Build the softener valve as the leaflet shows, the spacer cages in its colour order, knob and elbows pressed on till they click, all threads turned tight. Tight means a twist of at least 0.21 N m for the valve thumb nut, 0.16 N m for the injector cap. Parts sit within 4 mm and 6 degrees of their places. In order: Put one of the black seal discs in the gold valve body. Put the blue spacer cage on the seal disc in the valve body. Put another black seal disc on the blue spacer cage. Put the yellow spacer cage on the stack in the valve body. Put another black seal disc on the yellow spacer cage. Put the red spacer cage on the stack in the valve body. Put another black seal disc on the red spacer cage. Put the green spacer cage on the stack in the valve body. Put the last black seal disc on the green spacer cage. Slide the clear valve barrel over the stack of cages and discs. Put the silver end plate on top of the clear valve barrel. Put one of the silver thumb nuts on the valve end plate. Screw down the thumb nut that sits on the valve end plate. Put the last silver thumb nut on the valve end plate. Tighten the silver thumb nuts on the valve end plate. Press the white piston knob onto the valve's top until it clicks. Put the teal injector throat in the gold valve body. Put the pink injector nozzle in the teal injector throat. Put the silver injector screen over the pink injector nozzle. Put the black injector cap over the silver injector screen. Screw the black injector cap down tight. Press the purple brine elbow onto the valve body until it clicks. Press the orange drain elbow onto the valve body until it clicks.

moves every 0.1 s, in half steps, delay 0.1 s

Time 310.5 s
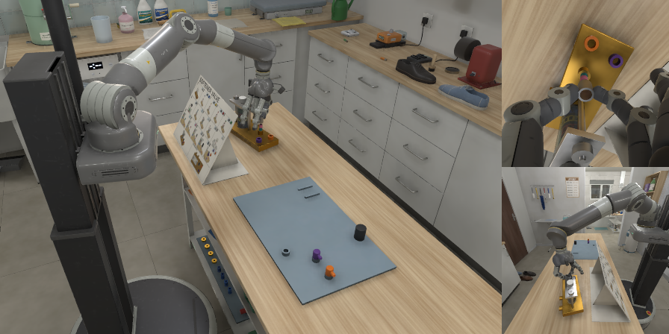C535 R509706643497600496445495417015t500480675i530595676m500519677r470594677e440601588

hold
R501508498
R501518498
R502522501
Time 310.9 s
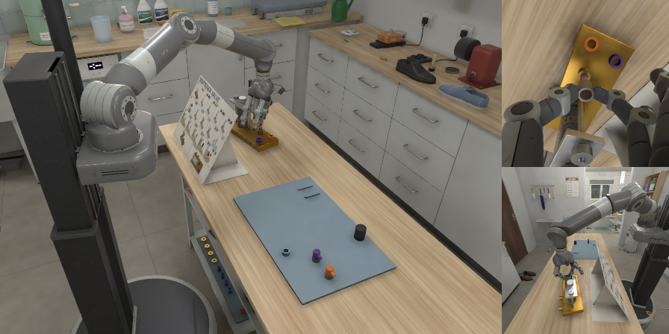C535 R509708643497600496445495417015t500480675i530595676m500519677r470594677e441602588

R502518501
R500510500
hold
hold
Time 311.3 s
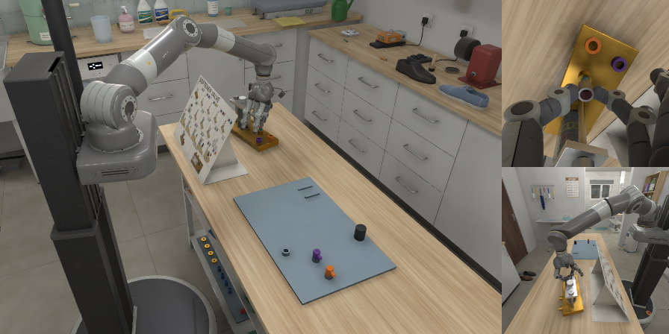C535 R509711643497600496445495417015t500480675i530595676m500519677r470594677e441603588

R500510500
R500520500
R501524498
R500520500
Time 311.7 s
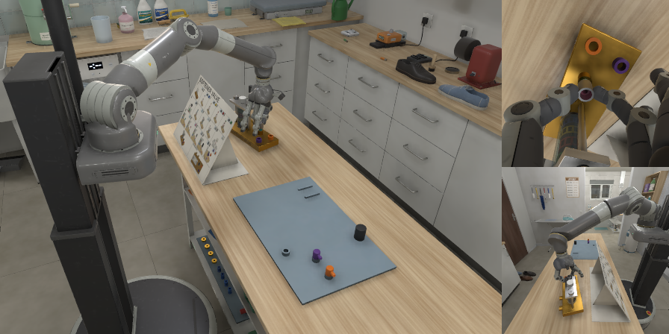C535 R509715643497600496445495417015t500480675i530595676m500519677r470594677e442606588

R500512500
hold
hold
Rt500511496m500480492
